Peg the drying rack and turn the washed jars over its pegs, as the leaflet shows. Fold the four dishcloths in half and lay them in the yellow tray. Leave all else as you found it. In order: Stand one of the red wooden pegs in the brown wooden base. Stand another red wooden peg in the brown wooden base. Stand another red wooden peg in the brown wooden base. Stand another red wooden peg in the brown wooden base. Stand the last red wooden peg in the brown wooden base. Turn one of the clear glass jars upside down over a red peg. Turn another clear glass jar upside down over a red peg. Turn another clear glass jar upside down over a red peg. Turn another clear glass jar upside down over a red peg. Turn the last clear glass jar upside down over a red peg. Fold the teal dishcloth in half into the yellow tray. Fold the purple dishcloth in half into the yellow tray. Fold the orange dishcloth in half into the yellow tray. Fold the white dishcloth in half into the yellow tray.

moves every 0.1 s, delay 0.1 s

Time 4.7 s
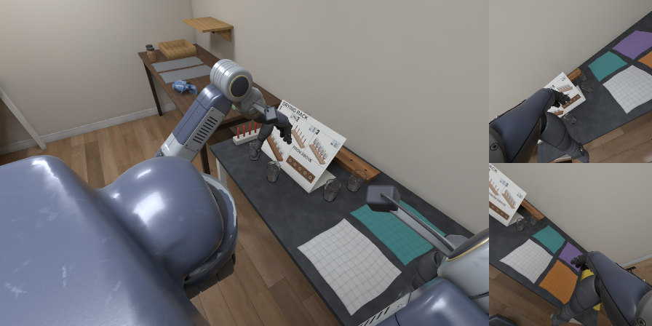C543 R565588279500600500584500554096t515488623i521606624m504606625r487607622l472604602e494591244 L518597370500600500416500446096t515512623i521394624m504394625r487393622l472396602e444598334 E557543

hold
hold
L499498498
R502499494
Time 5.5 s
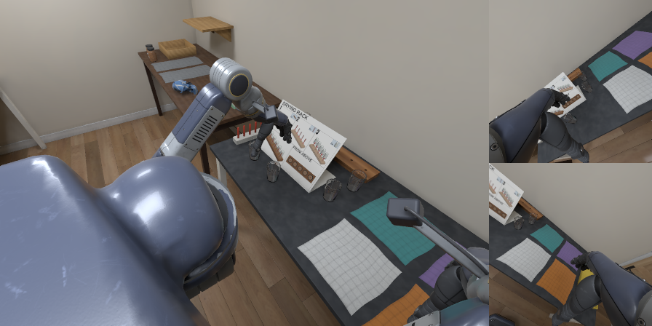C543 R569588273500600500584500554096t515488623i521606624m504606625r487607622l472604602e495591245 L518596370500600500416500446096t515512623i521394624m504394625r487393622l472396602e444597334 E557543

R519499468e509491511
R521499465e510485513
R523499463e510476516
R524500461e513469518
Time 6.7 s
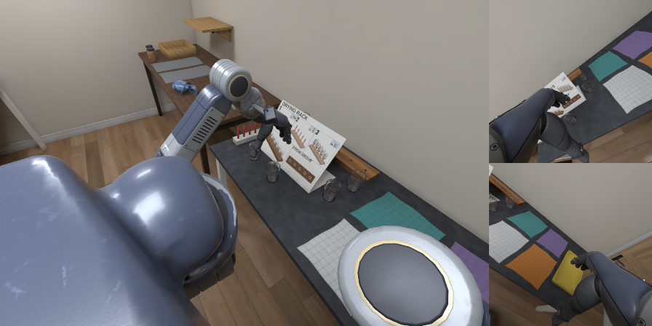C543 R600588224500600501584500554096t515488623i521606624m504606625r487607622l472604602e533554266 L517597370500600500416500446096t515512623i521394624m504394625r487393622l472396602e444597334 E557543

R522499464e556483489
R520499467e547484486
R517499470e540486484
R514499474e533490485
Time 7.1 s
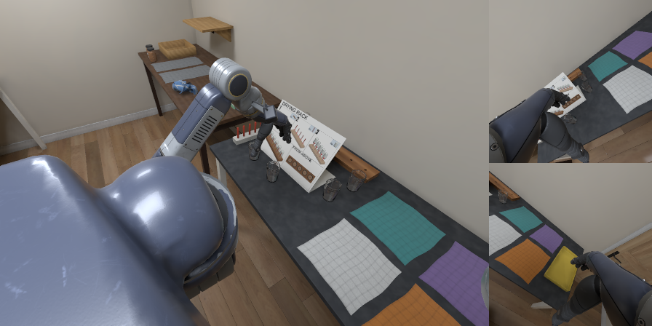C543 R609588211500600501584500554096t515488623i521606624m504606625r487607622l472604602e559545261 L517596370500600500416500446096t515512623i521394624m504394625r487393622l472396602e443597334 E557543

R512500478e526493487
R508500484
hold
R500499498
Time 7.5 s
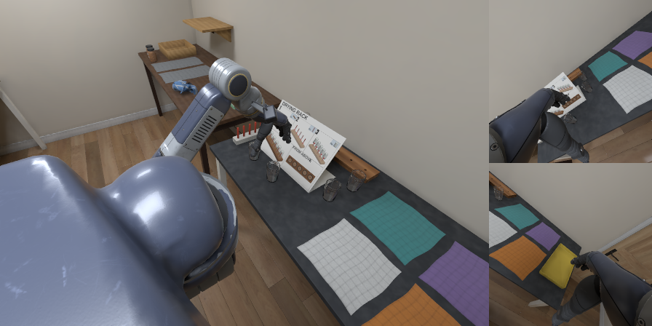C543 R614588202500600501584500554096t515488623i521606624m504606625r487607622l472604602e572541255 L517596370500600500416500446096t515512623i521394624m504394625r487393622l472396602e443597334 E557543

hold
hold
R500500498
hold
R500501496
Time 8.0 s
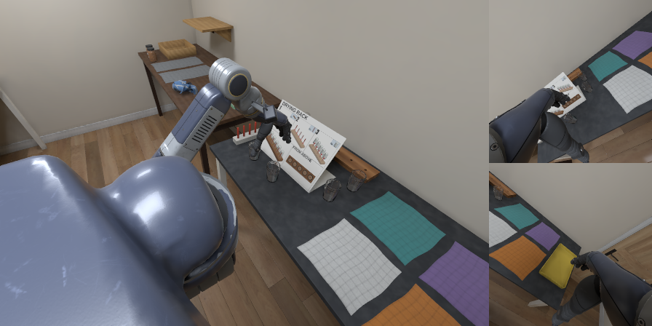C543 R614588202500600501584500554096t515488623i521606624m504606625r487607622l472604602e572541255 L517596370500600500416500446096t515512623i521394624m504394625r487393622l472396602e443597334 E557543

R500500496
hold
hold
hold
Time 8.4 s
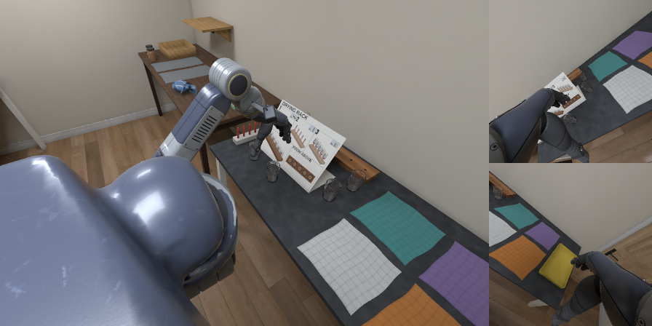C543 R615588201500600501584500554096t515488623i521606624m504606625r487607622l472604602e572541254 L517596370500600500416500446096t515512623i521394624m504394625r487393622l472396602e443597334 E557543

B500501500
B501505500
B502510500
B503516500
B504522500
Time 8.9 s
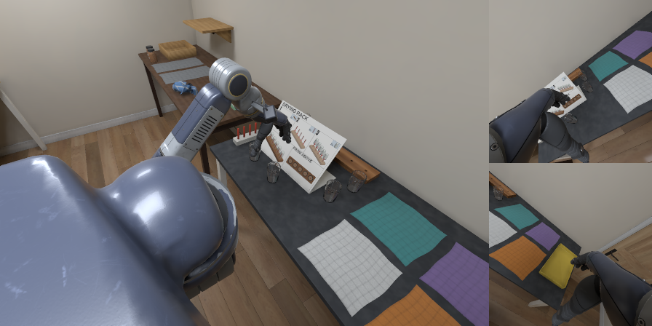C543 R614588202500600501584500554096t515488623i521606624m504606625r487607622l472604602e572541256 L517596371500600500416500446096t515512623i521394624m504394625r487393622l472396602e443597336 E557543

B506527500
B507532500
B507537500
B508541500
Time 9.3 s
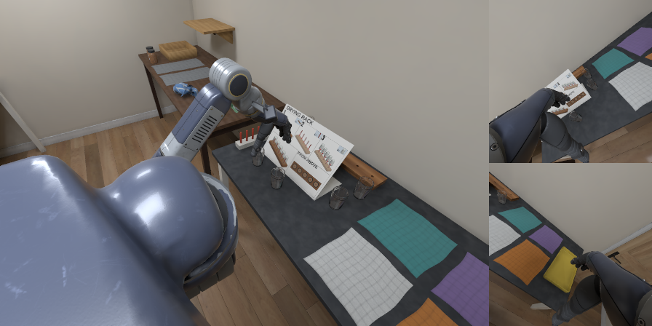C543 R615588202500600501584500554096t515488623i521606624m504606625r487607622l472604602e572541255 L517596371500600500416500446096t515512623i521394624m504394625r487393622l472396602e443597335 E557543

B509545500
B510549500
B510552500
B511555500
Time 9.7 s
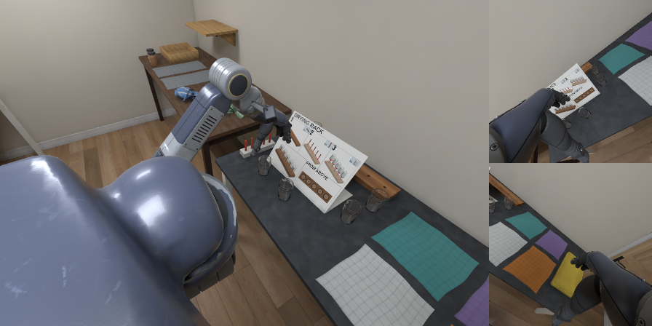C543 R615588202500600501584500554096t515488623i521606624m504606625r487607622l472604602e571541258 L517596371500600500416500446096t515512623i521394624m504394625r487393622l472396602e442597337 E557543

B511558500
R499500499 B512560500
B512561499
B512561499
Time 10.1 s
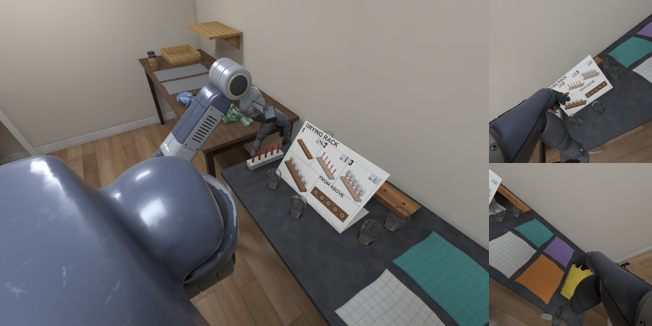C543 R615588202500600501584500554096t515488623i521606624m504606625r487607622l472604602e572541255 L517596371500600500416500446096t515512623i521394624m504394625r487393622l472396602e443597334 E557543

B512562500
B513562500
B513562500
B512560500
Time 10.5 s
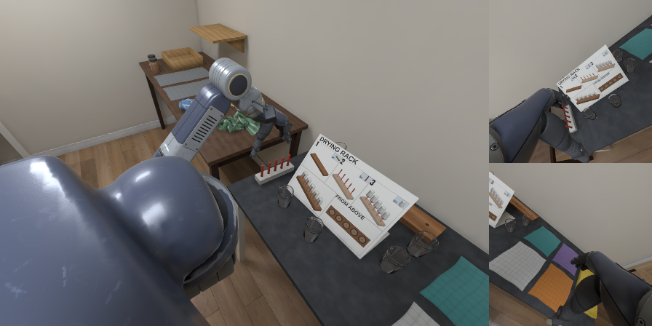C543 R615588201500600501584500554096t515488623i521606624m504606625r487607622l472604602e573541254 L517596370500600500416500446096t515512623i521394624m504394625r487393622l472396602e443597334 E557543

B511559500
B511556500
B511554500
B510551500
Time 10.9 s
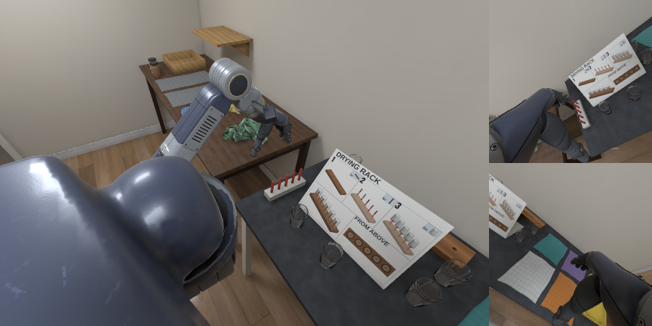C543 R615588201500600500584500554096t515488623i521606624m504606625r487607622l472604602e573541254 L517596370500600500416500446096t515512623i521394624m504394625r487393622l472396602e443597333 E557543

B509547500
B509543500
B508539500
B507535500
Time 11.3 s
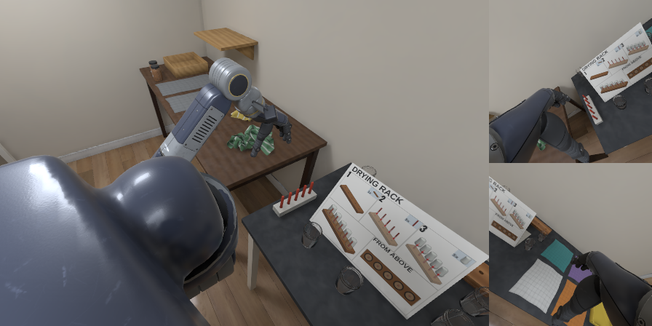C543 R615588201500600500584500554096t515488623i521606624m504606625r487607622l472604602e573541254 L517596370500600500416500446096t515512623i521394624m504394625r487393622l472396602e444597333 E557543

B506529500
B505524500
B503519500
B502514500
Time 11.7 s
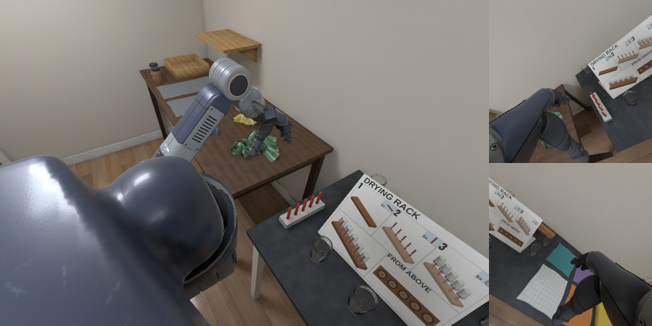C543 R615588201500600500584500554096t515488623i521606624m504606625r487607622l472604602e573541254 L517596370500600500416500446096t515512623i521394624m504394625r487393622l472396602e443597334 E557543

B502508500
hold
hold
hold
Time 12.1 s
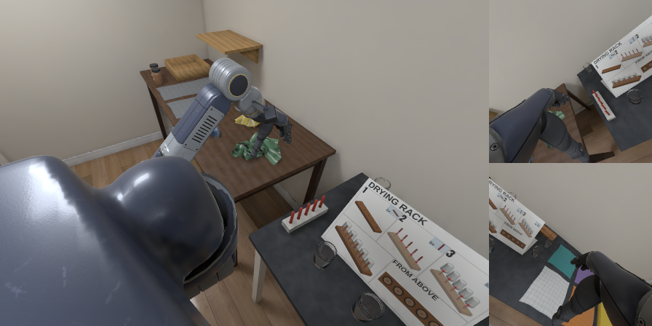C543 R615588201500600500584500554096t515488623i521606624m504606625r487607622l472604602e574541253 L517596370500600500416500446096t515512623i521394624m504394625r487393622l472396602e444597333 E557543

hold
hold
hold
E489501
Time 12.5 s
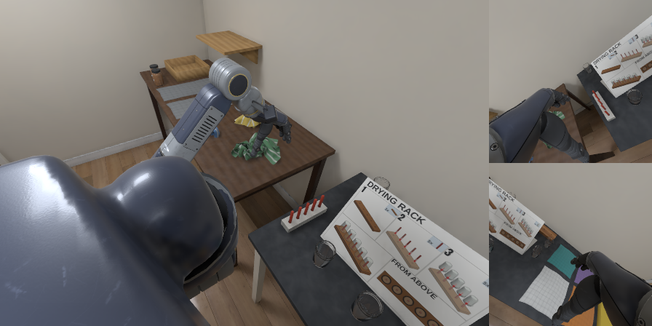C543 R614588202500600501584500554096t515488623i521606624m504606625r487607622l472604602e572541255 L517596371500600500416500446096t515512623i521394624m504394625r487393622l472396602e443597334 E557543

E464502
E431504
E399505
E378506
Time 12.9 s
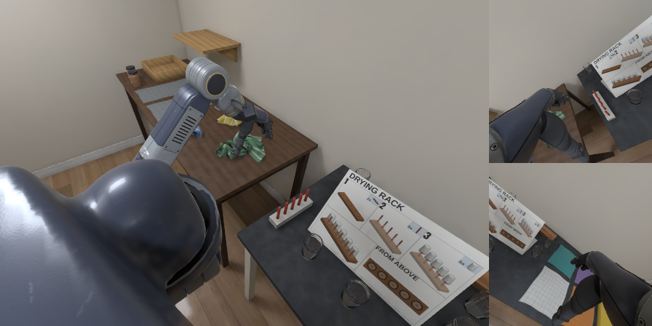C543 R617588217500600500577500564096t515488623i521606624m504606625r487607622l472604602e569541264 L499596372500600500424500435096t515512623i521394624m504394625r487393622l472396602e430597326 E550543

E370507
E378507
E401506
E436504
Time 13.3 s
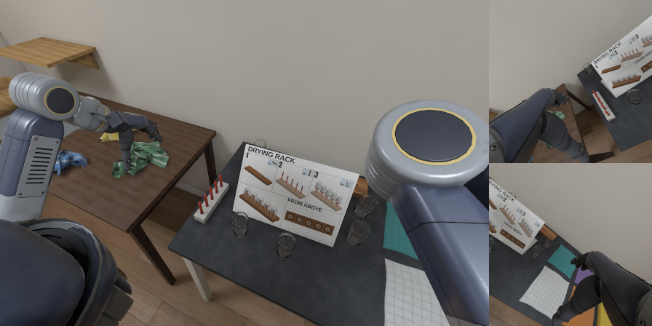C545 R610587273500600500538500592096t515488623i521606624m504606625r487607622l472604602e545541292 L433596356500600500462500407096t515512623i521394624m504394625r487393622l472396602e393597284 E522545

hold
hold
hold
hold
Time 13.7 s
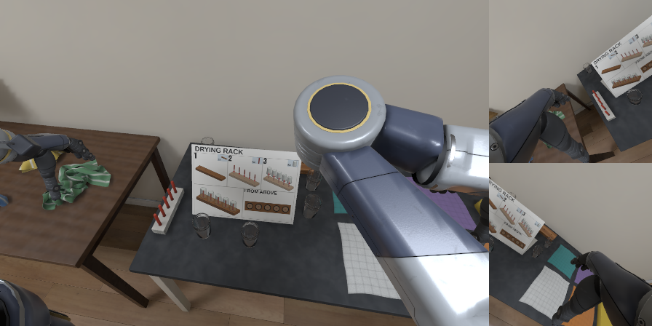C546 R593587302499600500511500599096t515488623i521606624m504606625r487607622l472604602e525540303 L400595332500600500490500401096t515512623i521394624m504394625r487393622l472396602e382596252 E506546

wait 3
R502500499
R503500499500500499500
R505500499499501498500
R507499499499502498500e499508503
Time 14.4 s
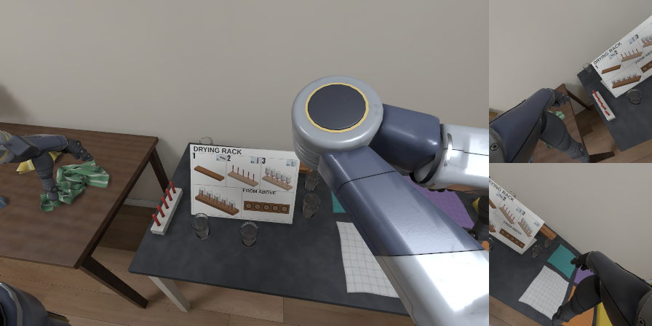C546 R593587303501600500511500599096t515488623i521606624m504606625r487607622l472604602e525540303 L400595332500600500490500400096t515512623i521394624m504394625r487393622l472396602e382596252 E506546

R508499500499503497500e500512503
R511498501498503495500e499514503
R513498502498503494500e499517504
R514498502498504493500e498520504
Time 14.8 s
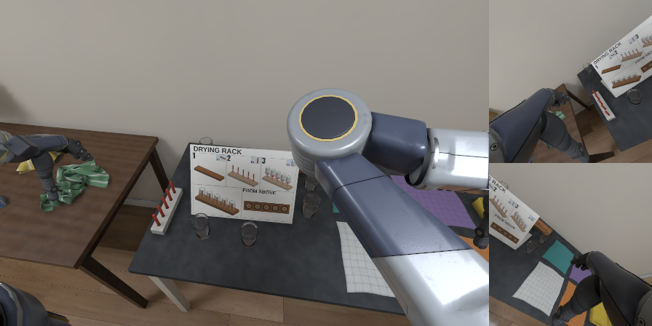C546 R597586304507600497515502599096t515488623i521606624m504606625r487607622l472604602e525545304 L400595332500600500490500400096t515512623i521394624m504394625r487393622l472396602e382596252 E506546

R515497503497504492500e499521503
R516496505497504491500e500525503
R517495506497505490500e501527502
R517495508497504489500e501530501 Le500500502
